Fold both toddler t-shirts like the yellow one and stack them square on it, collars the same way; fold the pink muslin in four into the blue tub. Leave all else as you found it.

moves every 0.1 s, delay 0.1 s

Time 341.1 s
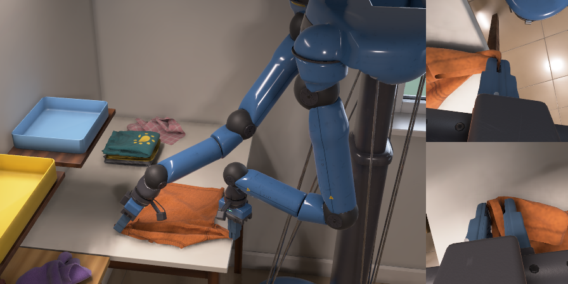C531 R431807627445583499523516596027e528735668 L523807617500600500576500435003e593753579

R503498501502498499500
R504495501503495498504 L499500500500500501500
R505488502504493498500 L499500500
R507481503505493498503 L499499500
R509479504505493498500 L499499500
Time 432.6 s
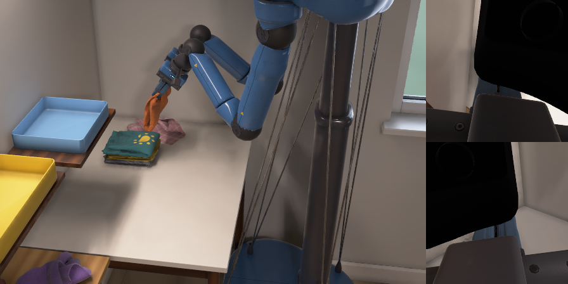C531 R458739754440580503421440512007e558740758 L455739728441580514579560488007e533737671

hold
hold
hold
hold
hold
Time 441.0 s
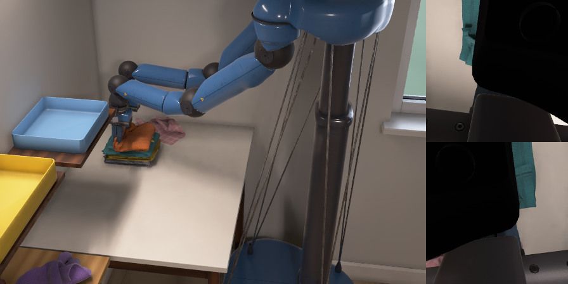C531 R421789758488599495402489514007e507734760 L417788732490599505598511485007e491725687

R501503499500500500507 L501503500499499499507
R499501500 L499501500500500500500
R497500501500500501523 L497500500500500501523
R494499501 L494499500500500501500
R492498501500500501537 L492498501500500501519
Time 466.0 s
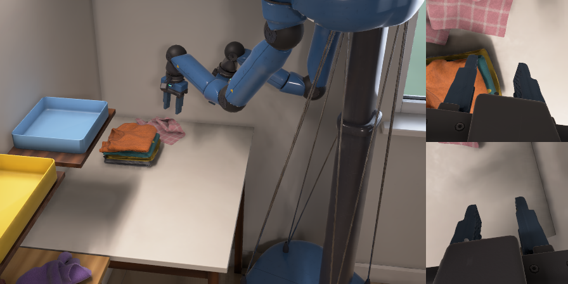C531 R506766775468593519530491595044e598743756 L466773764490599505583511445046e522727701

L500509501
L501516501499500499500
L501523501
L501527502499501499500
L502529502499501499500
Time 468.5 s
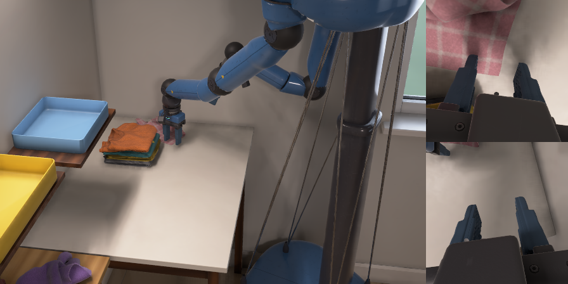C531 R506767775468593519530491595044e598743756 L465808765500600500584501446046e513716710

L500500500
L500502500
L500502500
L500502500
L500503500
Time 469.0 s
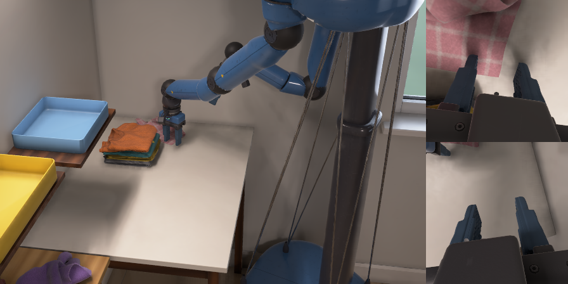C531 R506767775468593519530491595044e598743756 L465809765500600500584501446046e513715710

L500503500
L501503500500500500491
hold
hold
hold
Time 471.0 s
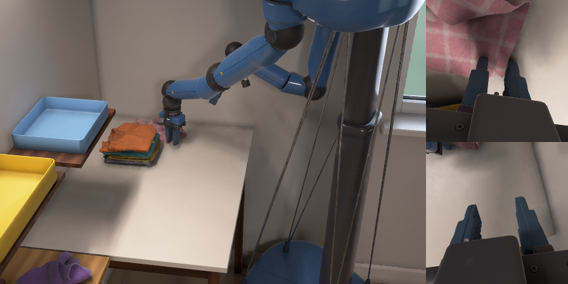C531 R507767775468593519530491595044e598743756 L465810766499600501584501445022e512713712

L501503499499500499490
L501503498500500500490
hold
L502503497500500499503
hold
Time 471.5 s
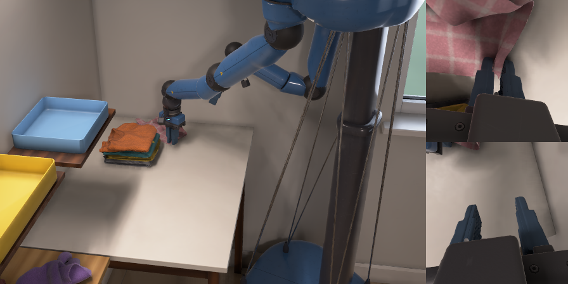C531 R506767775468593519530491595044e598743756 L465810766499600501584502445013e512713712

L501503498499500499496
hold
L501503498499499500496
hold
L502503498500500499500
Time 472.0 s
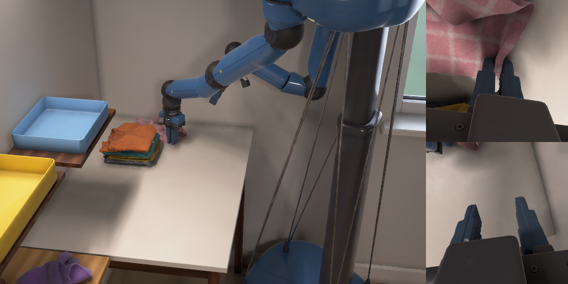C531 R507767775468593519530491595044e598743756 L465810766499600500584501446010e511712713

hold
L502503498500500500495
hold
hold
L502504498
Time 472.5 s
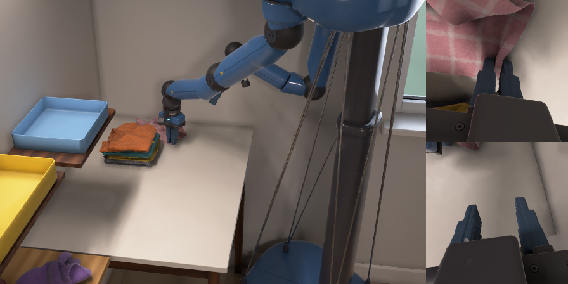C531 R506767775468593519530491595044e598743756 L465810766498600501584502446009e512713712

hold
L502503498
hold
hold
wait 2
L501499499
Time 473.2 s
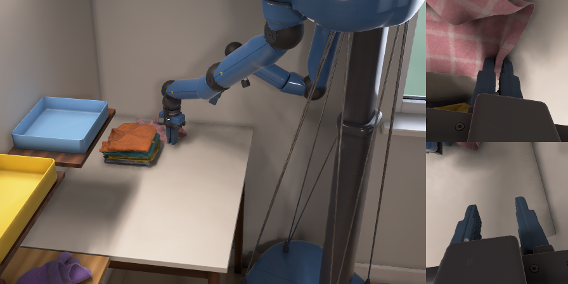C531 R506767775468593519530491595044e598743756 L465810766498600501584502446009e512713712

L502499497499501499500
L502499497499501499500
L502498498
hold
hold
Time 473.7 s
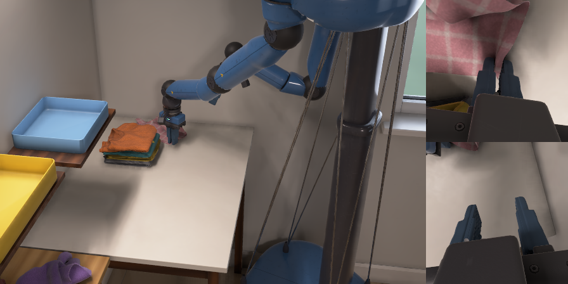C531 R506767775468593519530491595044e598743756 L466810765500600500584500445009e513715711

hold
hold
hold
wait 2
L504498499
L509496498
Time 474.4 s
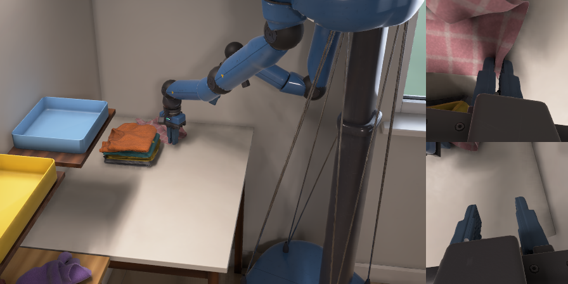C531 R506767775468593519530491595044e598743756 L466809765500600500584500445009e514717710

L514496495500500501500
L517495493
L519495492501500501500
L519496491501500502500
L520498487500499501500
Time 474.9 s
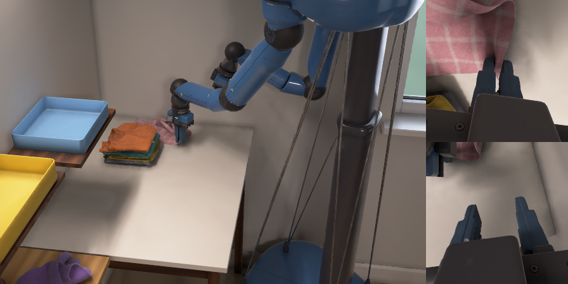C531 R506767775468593519530491595044e598743756 L475807762498600501584503445009e523727702

L520499485
L520500481500499500500
L520500478500498500500
L519500476
L518500476500498499500
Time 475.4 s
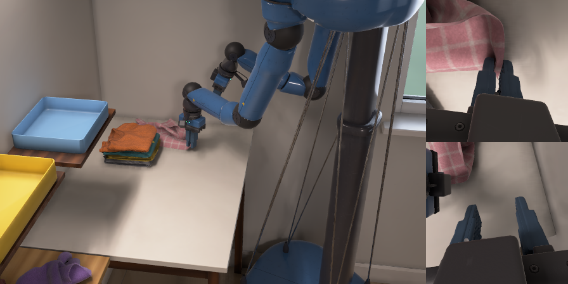C531 R506767775468593519530491595044e598743756 L486806752496600501585504447009e534736689

L517500477
L515500477499499500500
L513500477499498500500
L512500478500498500500
L510500481
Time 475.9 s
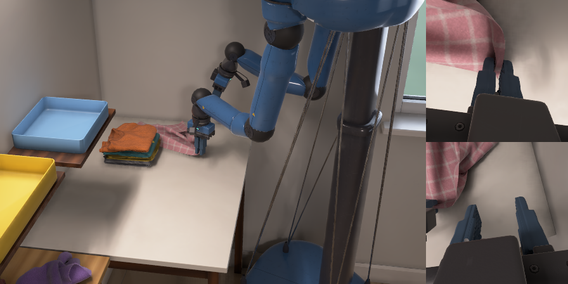C531 R506767775468593519530491595044e598743756 L495806738497600501587503450009e545742674

L507500486500499500500
L503500493
L500500498
hold
hold
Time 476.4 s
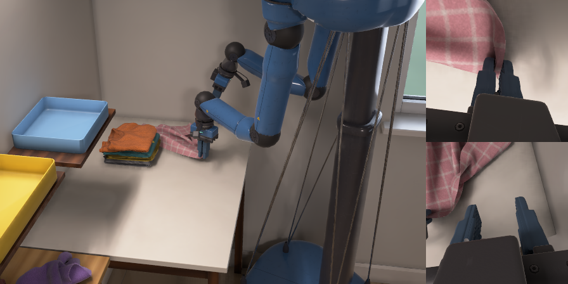C531 R506767775468593519530491595044e598743756 L496806734497600501587503451009e548743671

hold
hold
R502500500 L507500498
R505501499 L513500495500499500500
R507501498500500501500 L518500490500498501500
R509501498 L521500487
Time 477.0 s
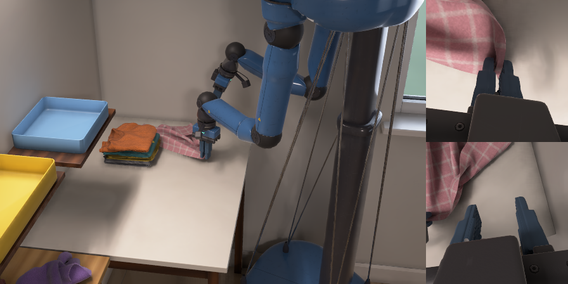C531 R508767775468593519530491595044e601744756 L500806732496600501588503452009e551744667

R510501497500501501500 L521501485500499501500
R509502497 L519500484500498501500
R508503498 L517500483500497500500
R508503498501500500500 L515500481500497500500
R508503497 L514500479500497501500
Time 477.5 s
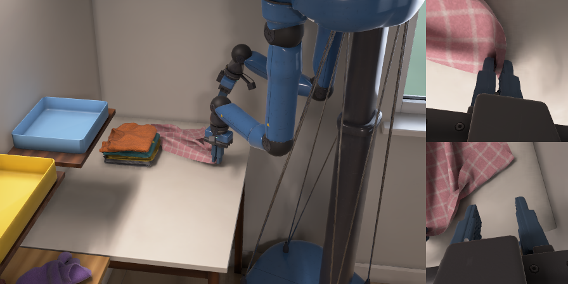C531 R512768774467592519531491595044e605744755 L510806724495600501589505455009e558744658

R509503496 L512500477500497501500
R508503497 L509500476500497501500
R506503497 L505500476500497500500
R506504497 L502500475500496500500
R505504497 L500500475500496500500
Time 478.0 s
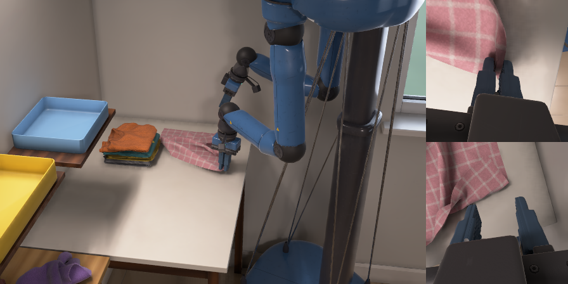C531 R517770772467592520531490594044e611744755 L516806710494600501592506461009e568742645

R504504496 L498500474500497500500
R503504496 L498500474500497500500
R502503496 L498500477500497501500
R501502497 L498500483500498501500
R501501499 L498500491
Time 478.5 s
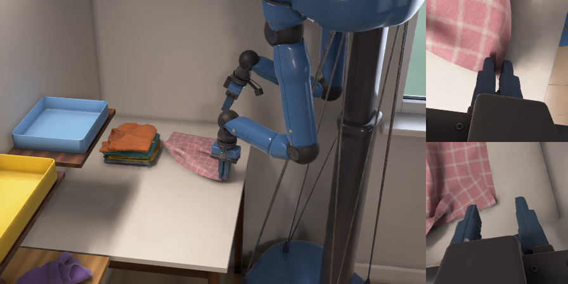C531 R519772770467592520531490594044e614744755 L515806698493600501594507467009e575740641

hold
hold
hold
hold
R501502499500497499500
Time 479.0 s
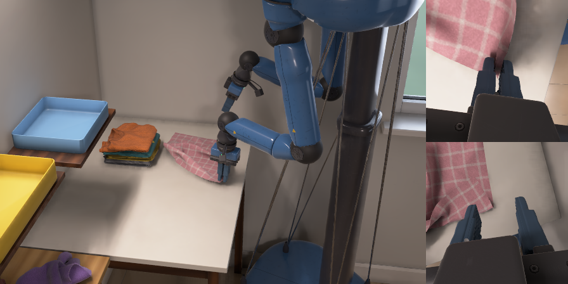C531 R519772770467592520531490594044e614744755 L515806696493600501594507467009e577739641

R502505499501493497500
R504508500502490495500
R504509500502487493500
R504509500502486493500
R504509499502486493500
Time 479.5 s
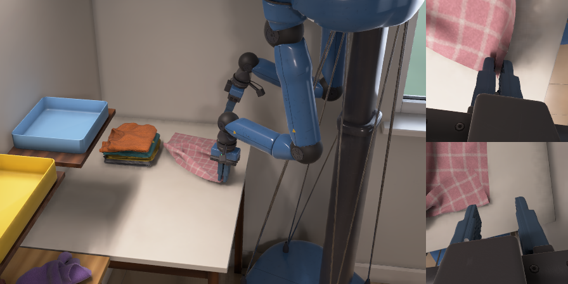C531 R520776769472594517513486598044e613744755 L515806695493600501594507467009e577739641

R505509499502486493500
R505509500502486493500
R505510500503486494500
R505509500503486494500
R505509500502486493500
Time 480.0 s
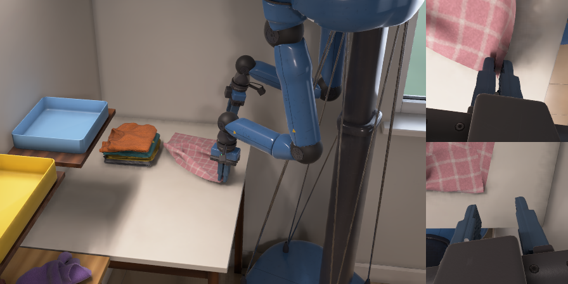C531 R523782769480597515484481597044e612744755 L515806695493600501594507467009e577739641

R504509500502487493500
R505510500502487493500
R505509500502486493500
R504509500503486493500
R504508500503486494500
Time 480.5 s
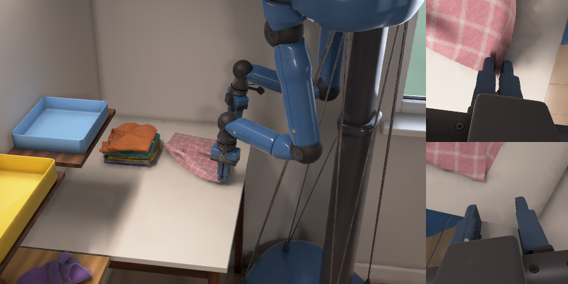C531 R525787769488598515459482589044e611744755 L515806695493600501594507467009e577739641

R504507500502489495500
R503505500501492496500
R502503500
R501501500500499499500
hold
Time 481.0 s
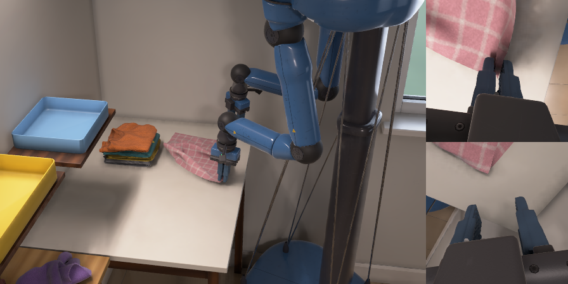C531 R527790769494598516442483580044e610744755 L515806695493600501594507467009e577739641

hold
L498492502500500501500
L496483504500501503500
L494474507501501506500
L492468509501501507500
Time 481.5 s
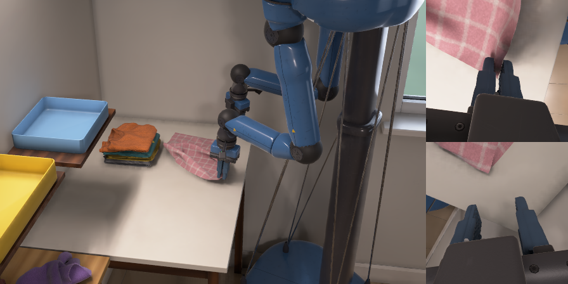C531 R527790769494598516442483579044e610744755 L514802696491600501594509467009e577739640

L490466510501502507500
L489466511501502507500
L488465512501502507500
L487465513501502507500
L486464514503502508500
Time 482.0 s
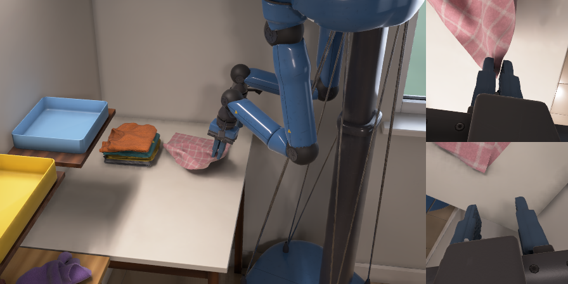C531 R527790769494598516442483580044e610744755 L507782703476597504590524464009e572740641

L485464515505502510500
L484464516506502510500
L483463518506503510500
L481463519506503511500
L480463519506503511500
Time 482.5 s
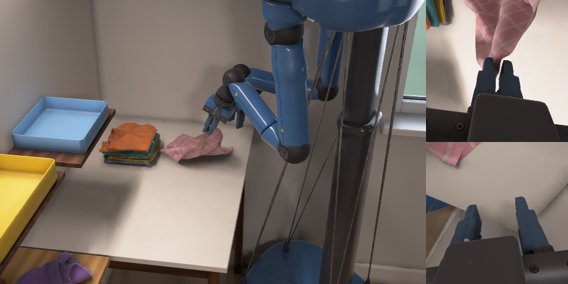C531 R527790769494598516442483579044e610744755 L498761712459590515582544463009e566742647

L479462520506502510500
L478462521506502510500
L478461523507503511500
L477461523507503511500
L475461523506503511500
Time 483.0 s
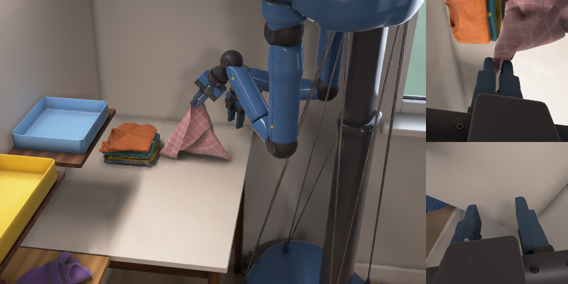C531 R527790769494598516442483580044e610744755 L486740724443577527569563465009e557744659

L475462523506502510500
L479468520505502508500
L485476515504502506500
L492487508502501504500
hold
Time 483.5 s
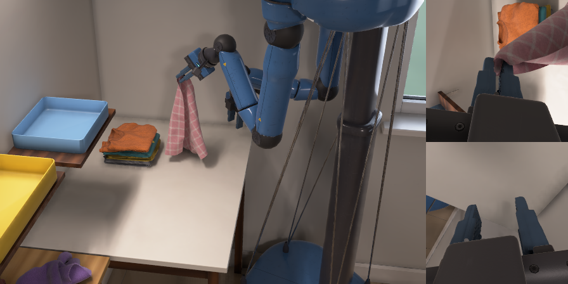C531 R527790769494598516442483580044e610744755 L476724734434566536558575469009e549743669

L501499500
hold
L500500500
hold
hold
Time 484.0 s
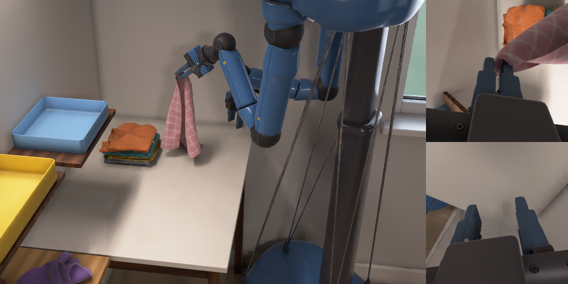C531 R527790769494598516442483579044e610744755 L475722734433564536557576469009e548743670

hold
B499502504
B497507515
B495513529
L500500496501500500500 B492519542
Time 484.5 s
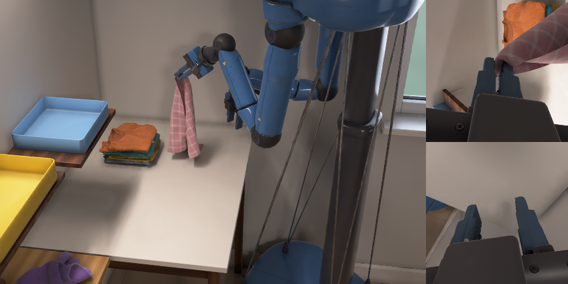C531 R526790767494599516440484578044e608744754 L474723731432565534557576470009e549743668

L499500495 B489524553
B487528561
B486530567
B486531571
B486531571
